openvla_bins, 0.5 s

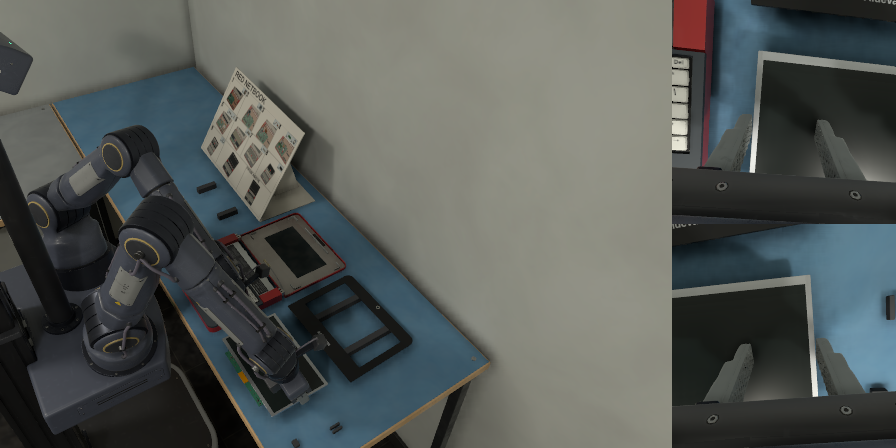R -88 353 1245, 14 54 83, 56 65 -51, 57. L -190 248 1350, 24 64 73, 57 51 -64, 57. Base. Camera 1160, 5 -73 -68

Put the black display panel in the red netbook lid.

132 83 136 128 129 128 129 131 83 136 128 128 128 130 128 128 128
